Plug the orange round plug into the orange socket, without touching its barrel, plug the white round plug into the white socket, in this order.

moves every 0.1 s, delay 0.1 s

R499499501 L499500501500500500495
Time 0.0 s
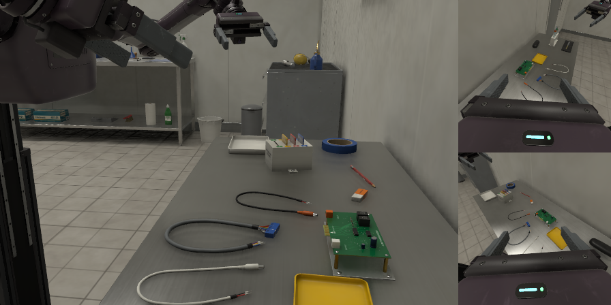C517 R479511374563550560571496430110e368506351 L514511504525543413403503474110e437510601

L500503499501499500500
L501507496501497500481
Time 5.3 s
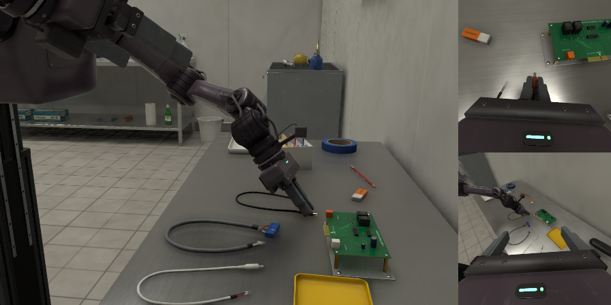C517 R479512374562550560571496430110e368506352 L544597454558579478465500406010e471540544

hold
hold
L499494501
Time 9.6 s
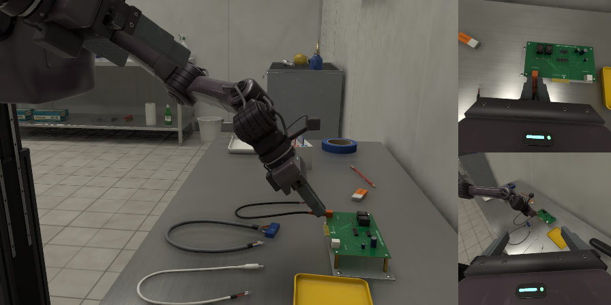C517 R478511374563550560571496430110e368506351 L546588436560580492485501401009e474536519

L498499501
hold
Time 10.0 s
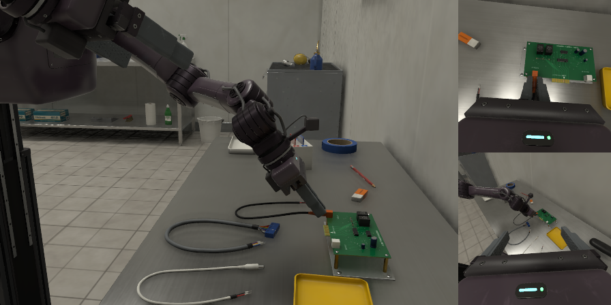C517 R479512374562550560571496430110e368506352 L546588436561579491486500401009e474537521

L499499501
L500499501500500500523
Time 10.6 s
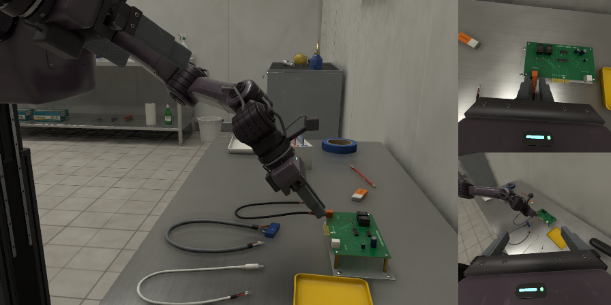C517 R479512374562550560571496430110e368506352 L546588436561579491485500401026e474537520

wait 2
L499499501
L499499501
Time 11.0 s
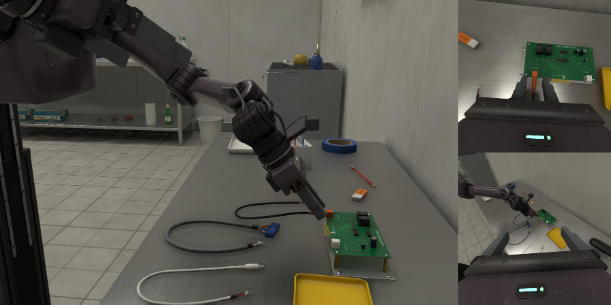C517 R479512374562550560571496430110e368506352 L546588436561579491486500401032e474537520

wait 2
R498505503500500500494 L497494502
R497513506500500500480 L495487502
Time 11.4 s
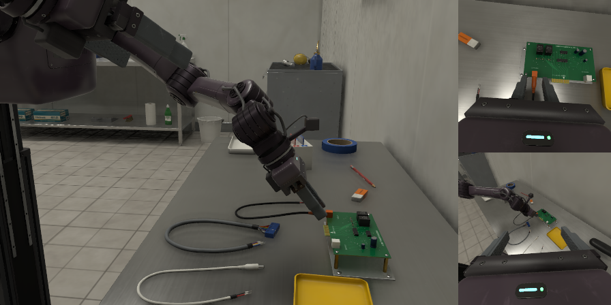C517 R479512374562550560571496430110e368506352 L546588436561579491486500401032e474537520

R496524509500501500500 L491478505
R496534511500504500467 L487471511
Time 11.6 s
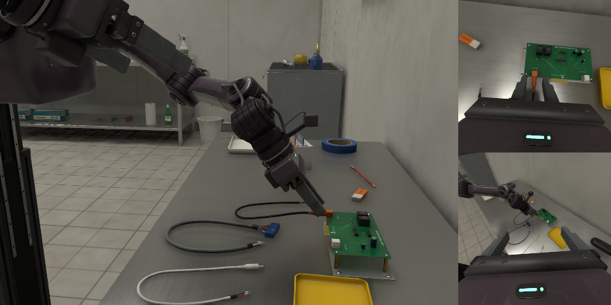C517 R478514375562550560571496430105e367508352 L545586436561579491486500401032e474537521

R495541513499507500500 L485469521
R496544514499511501478 L483470531
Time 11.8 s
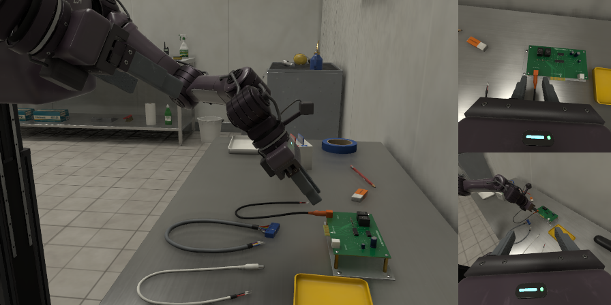C517 R478520376563550559570496429084e364512355 L543581437561579491485500401032e473539523

R497546515499513502500 L483474539500500501500e476527513
R499546515498512502479 L484477542
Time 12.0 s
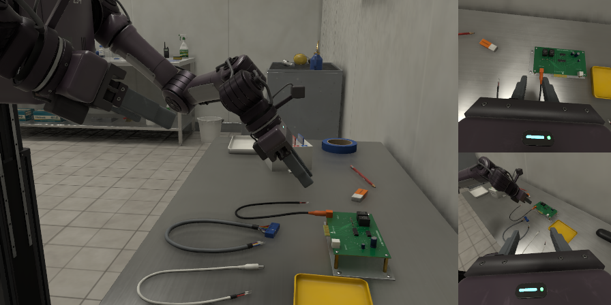C517 R477532380568551553563496422057e359518359 L539573444561579491485500401032e470543527

R501546514498512503500e486508512 L484479544
R504545514498513504492 L484480542
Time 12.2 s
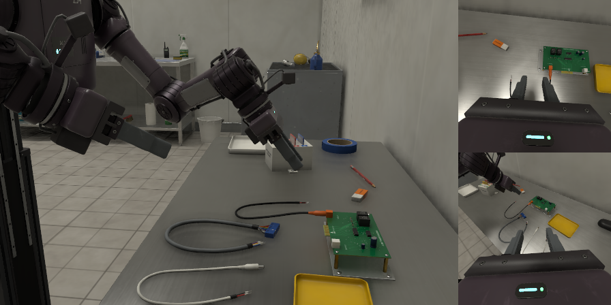C517 R477543383572553545556496417040e355522363 L536568454561579490485499401032e463550529

R509544516498513505500 L486482539
R514541517497512506500 L487483535
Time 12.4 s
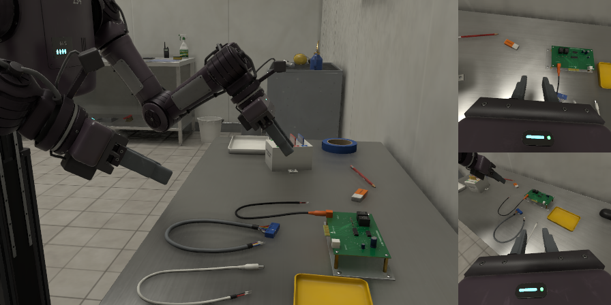C517 R478553386574556538547497412032e352523365 L532563463561579490485499401032e454556527

R520535517497511507500 L490487528
R524529517498511507500 L492491522
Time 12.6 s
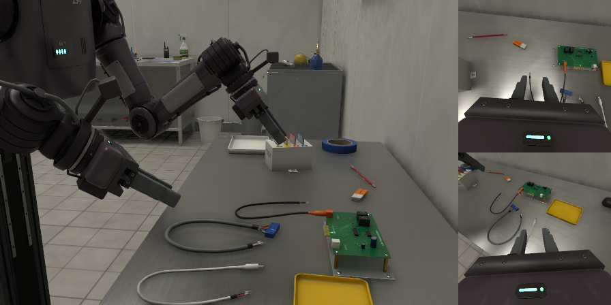C517 R480560389575559532541497409032e355523364 L530560469561579490485499401032e447560523

R524522514498510506500e541495480 L494494516
R522515510498509506500e537512492 L496496509
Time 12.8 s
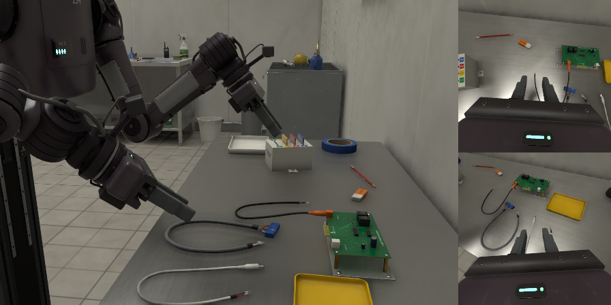C517 R487570394573564523532498405032e363521358 L528557475561579491485500401032e442561520

R521511508499508506500e534530505 L497496506
R522511509499508506500e535541515 L497497505
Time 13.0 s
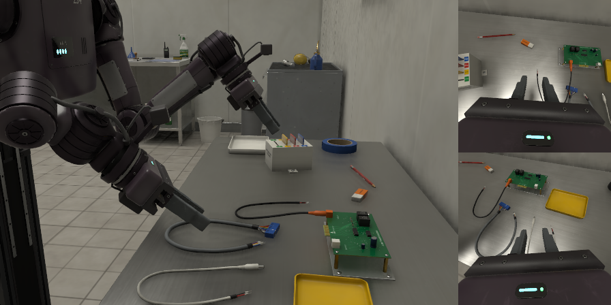C517 R492573396571568517525498403032e371523356 L528556477560579491485500401032e440562518

R525516512499509508500e543542520
R528520513499509509500e548536521
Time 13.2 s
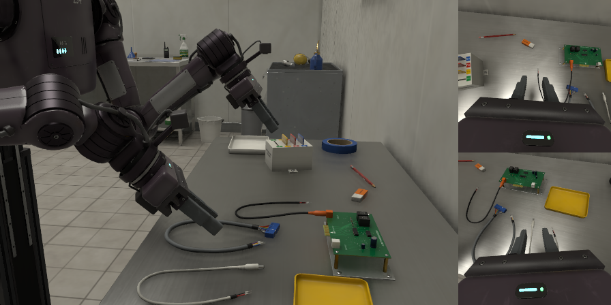C517 R497576397569571512519499402032e378532359 L527556478560579491485500401032e440562518

R523520510499508508500e541526520
R514519507500506507500
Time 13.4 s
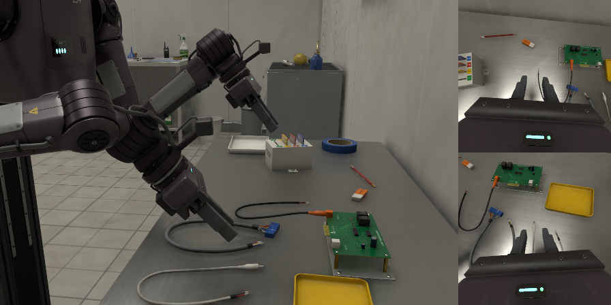C517 R503581400565576507512499401032e389540364 L527556478560579491485500401032e440562518

R506514504500504505500
R502508501500503503500
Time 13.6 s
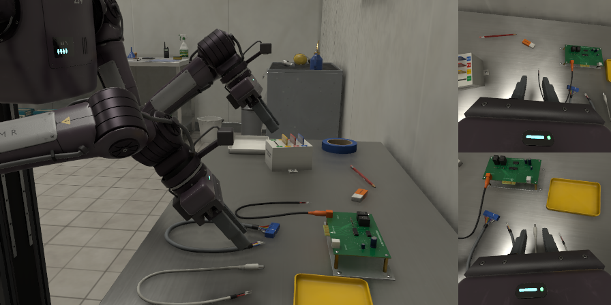C517 R507586402561579504507500400032e395544368 L527556478560579491485500401032e440562518

R500503500
R500501500
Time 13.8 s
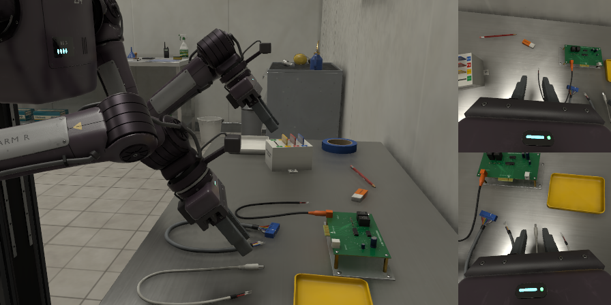C517 R508587402559581503506500400032e397545369 L527556478560579491485500401032e439562518

hold
hold
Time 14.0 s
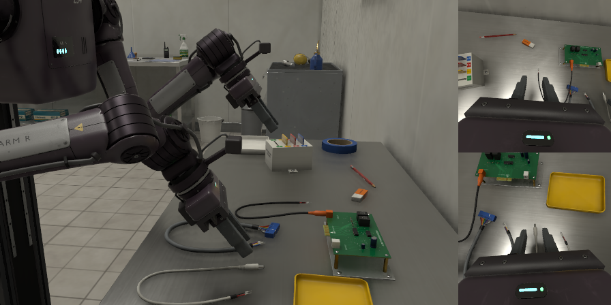C517 R508588402558581503505500400032e397546369 L527556478560579491485500401032e439562518

hold
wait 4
R499499502
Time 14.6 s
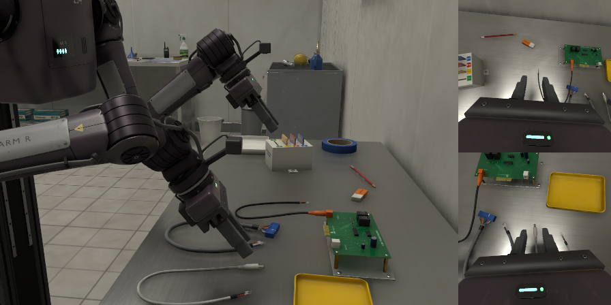C517 R508588402559581503505500400032e397546369 L527556478560579491485500401032e440562518

R498498502
hold
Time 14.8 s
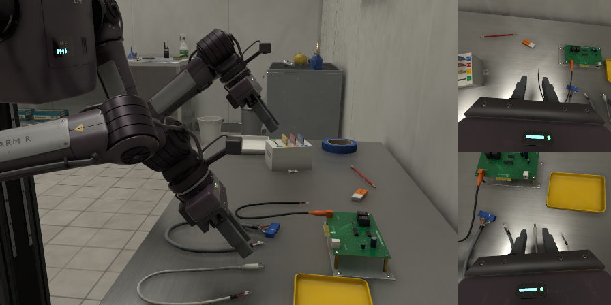C517 R508588402559581503505500400032e397546369 L527556478560579491485500401032e440562518

hold
R500500501
R501503501
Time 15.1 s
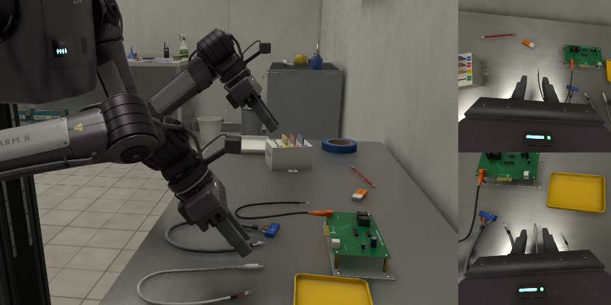C517 R508588402559581503505500400032e397546369 L527556478560579491485500401032e440562518

R501506501
R502511501
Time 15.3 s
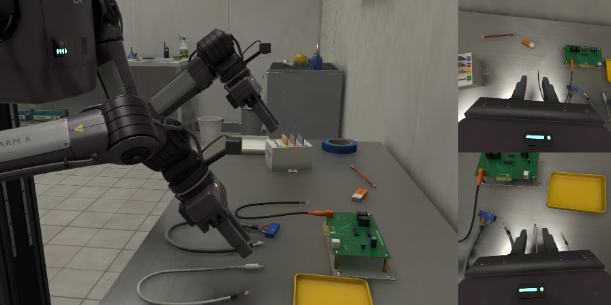C517 R508589402559581503505500400032e397546369 L527556478560579491485500401032e440562518

R504514501
R504512501
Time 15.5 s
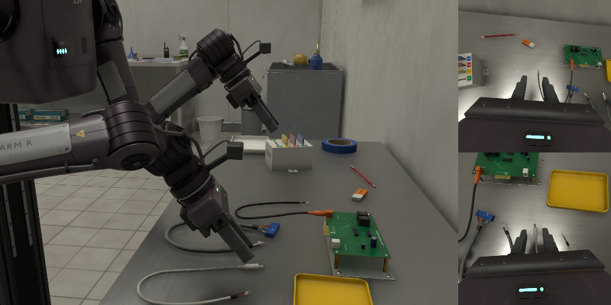C517 R509591402558581503505500400032e397546369 L527556478560579491485500401032e440562518

R502509501
R501506501
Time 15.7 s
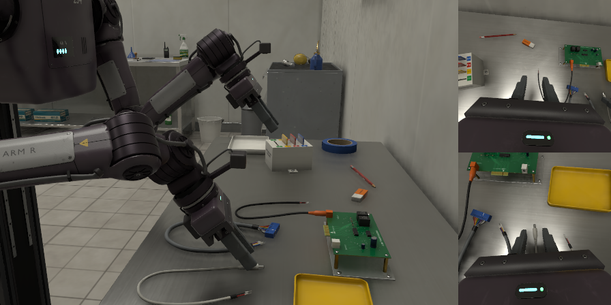C517 R510594402558581503505500400032e398546370 L527556478560579491485500401032e440562518

R500504501
R500501501
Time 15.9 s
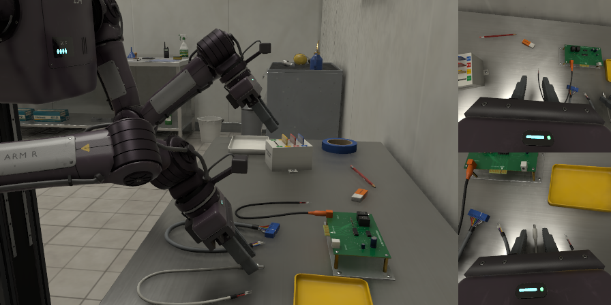C517 R510596402558581503505500400032e398547370 L527556478560579491485500401032e440562518

hold
hold
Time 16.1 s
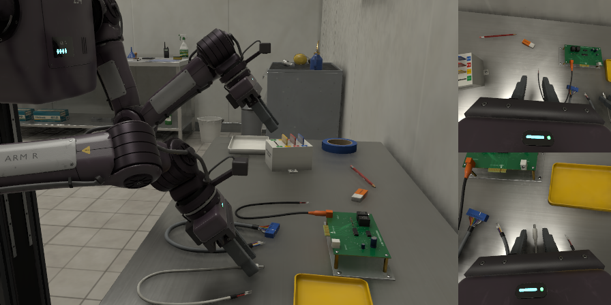C517 R510597402558581503505500400032e398547370 L527556478560579491485500401032e440562518

R499499501500500500468
hold
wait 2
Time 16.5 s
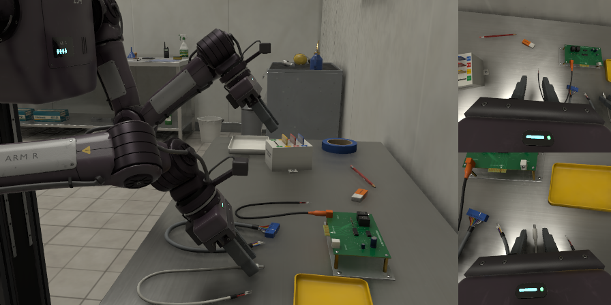C517 R510597402558581503505500400032e398547370 L527556478560579491485500401032e440562518

hold
hold
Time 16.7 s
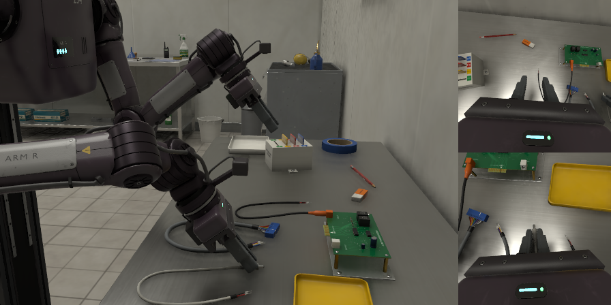C517 R510597402558581503505500400009e398547370 L527556478560579491485500401032e440562518

hold
hold
R499493501
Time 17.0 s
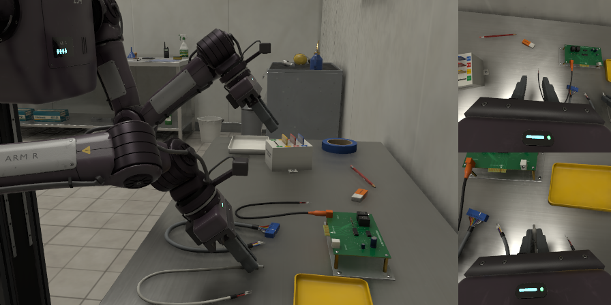C517 R510597402558581503505500400009e398547370 L527556478560579491485500401032e440562518

R500486501
R503477501500503500500
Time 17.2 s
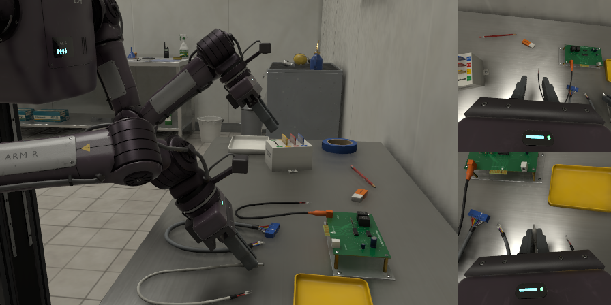C517 R510596402559581503505500400009e398546370 L527556478560579491485500401032e440562518

R509472503500505500500e519506509
R520479507499506500500e529509516
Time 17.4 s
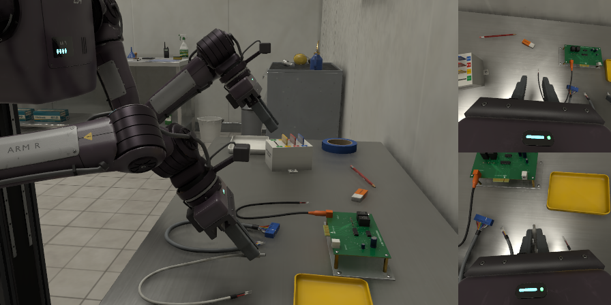C517 R511591402559581502503500400009e399546370 L527556478560579491485500401032e440562518

R530491511499507500500
R533498512500508500500
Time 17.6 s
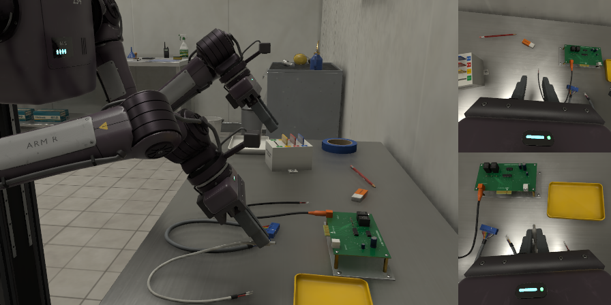C517 R517586404559581498497500400009e405548373 L527556478560579491485500401032e440562517

R532501511500507500500
R528503509500506500500
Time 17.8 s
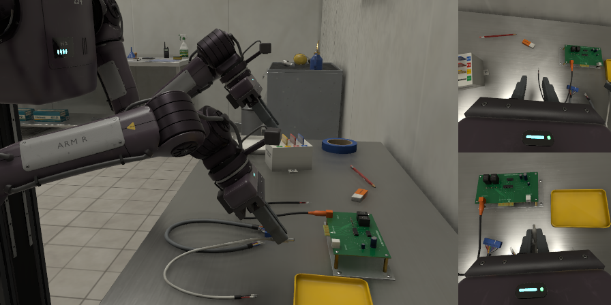C517 R525586406558581495491500400009e413549377 L527556478560579491485500401032e440562517

R524503506500505499500
R519503502
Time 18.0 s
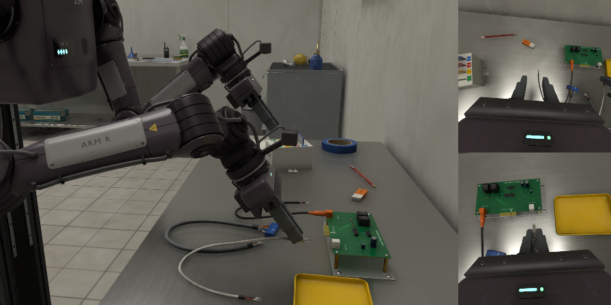C517 R531587408558581492487500401009e419549381 L527556478560579491485500401032e440562517

R515502499
R510501499500500500500
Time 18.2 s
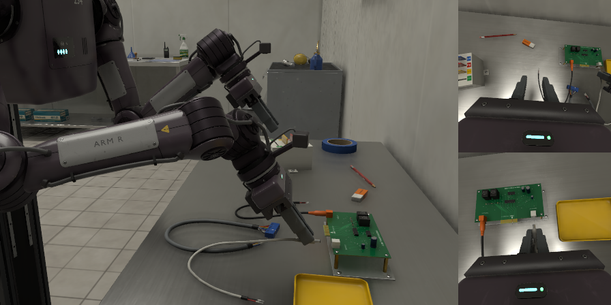C517 R535588408558581492485500401009e422548382 L527556478560579491485500401032e439562517

R505500500
hold
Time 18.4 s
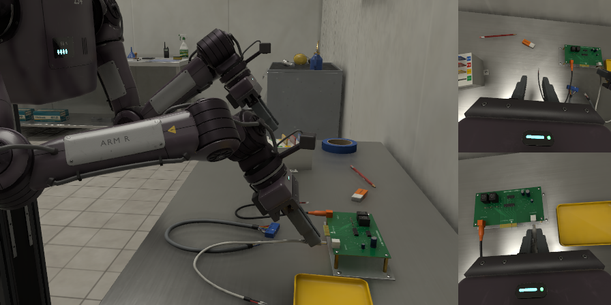C517 R538588407558581492486500401009e424547382 L527556478560579491485500401032e439562517

R500498500
hold
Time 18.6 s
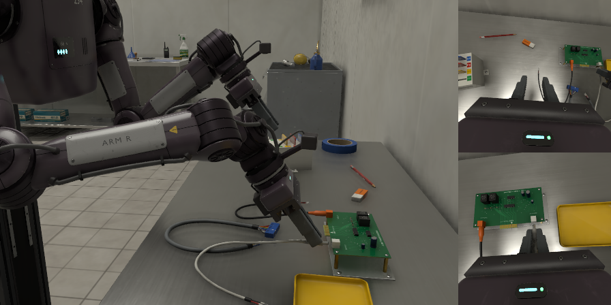C517 R538588407558581492486500401009e425547382 L527556478560579491485500401032e439562517

hold
hold
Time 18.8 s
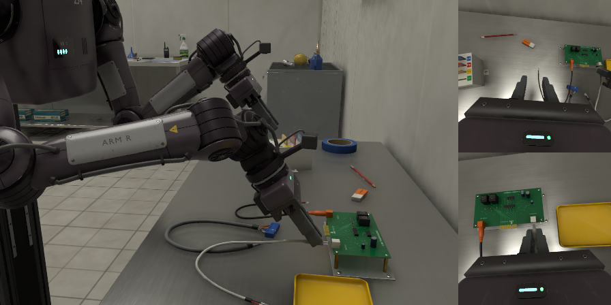C517 R538588407558581492486500401009e425547382 L527556478560579491485500401032e439562517

hold
R499499501
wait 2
R500500501
R501500501
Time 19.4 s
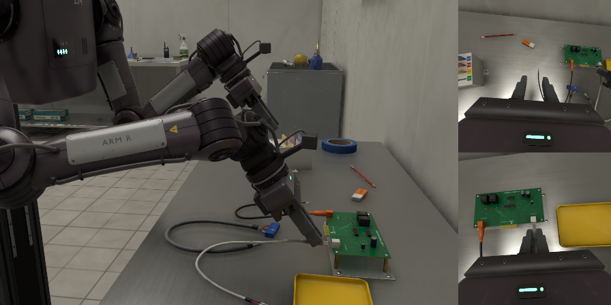C517 R538588407558581492486500401009e425547382 L527556478560579491485500401032e439562517

R501499501
R502498501
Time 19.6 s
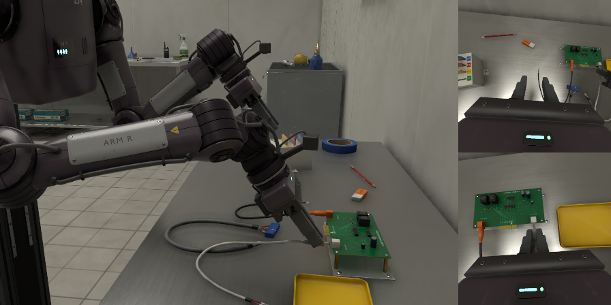C517 R538588407558581492486500401009e425547383 L527556478560579491485500401032e439562517

R503499500
R503499500
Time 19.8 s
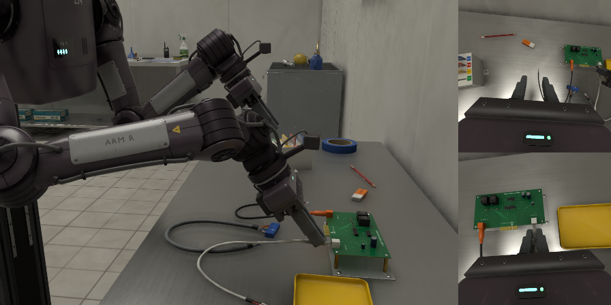C517 R539588407558581492486500401009e426547383 L527556478560579491485500401032e439562517

R503499500
R504499500
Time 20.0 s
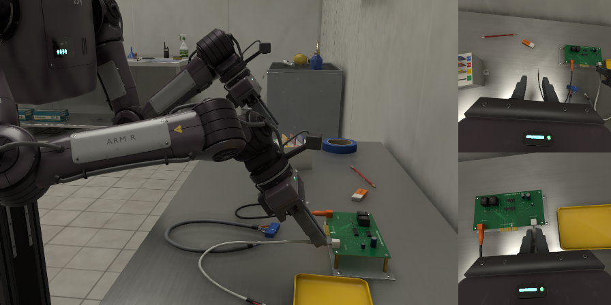C517 R540588407558581492485500401009e426547383 L527556478560579491485500401032e439562517

hold
hold
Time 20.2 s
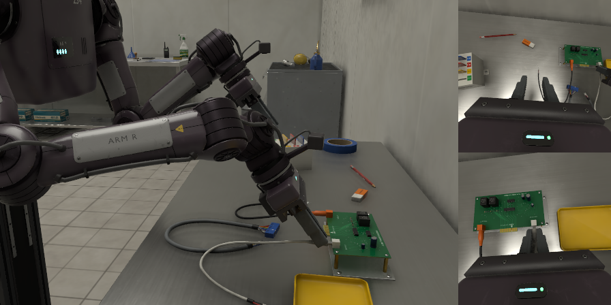C517 R540588407557581492486500401009e427546383 L527556478561579491485500401032e439562517

hold
R504499500
R507499500
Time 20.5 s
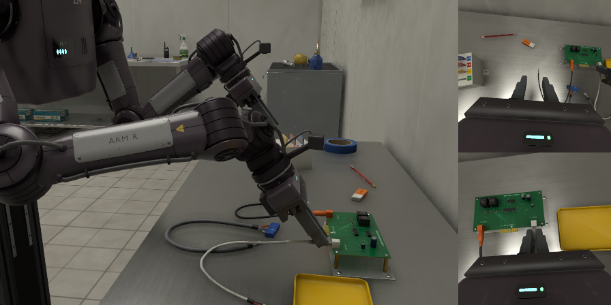C517 R540588407557581492486500401009e427546383 L527556478560579491485500401032e440562517

R508499500
R509499500
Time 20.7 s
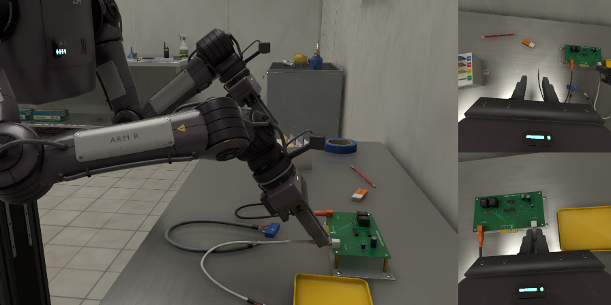C517 R541588407557582492486500401009e428546384 L527556478561579491485500401032e440562517

R506499500
hold
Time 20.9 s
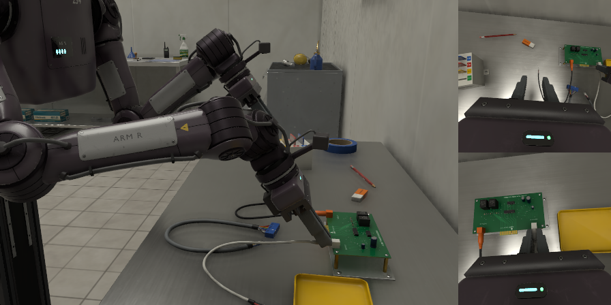C517 R542588407557582492486500401009e429546384 L527556478561579491485500401032e440562517

R503499500
R501499500
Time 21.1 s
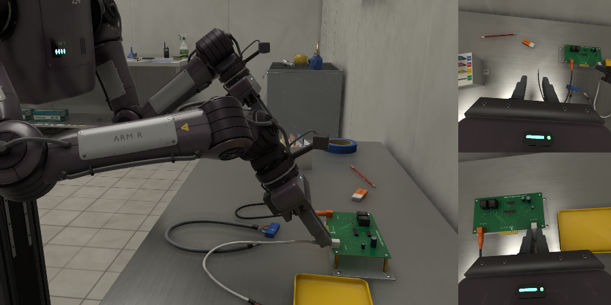C517 R542588407557582492486500401009e429546384 L527555478561579491485500401032e440562517

R499499501
R498499501
